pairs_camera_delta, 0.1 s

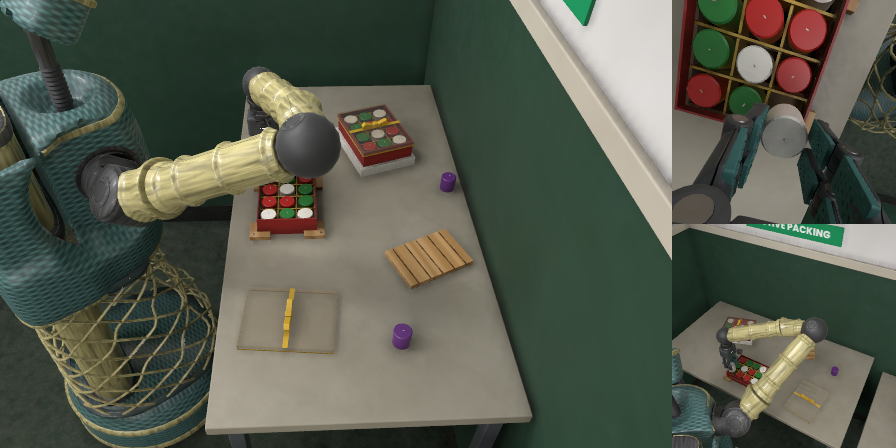R -192 -189 1560, -1 70 72, -100 3 -4, 41. Base. Camera 1098, 1 -71 -71

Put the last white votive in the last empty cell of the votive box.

position x=-4 y=+6 z=+4 rotation rx=-0.2 ry=+0.0 rz=+0.6 grip=-11 | base forward=+0 left=+0 turn_left=+0.0
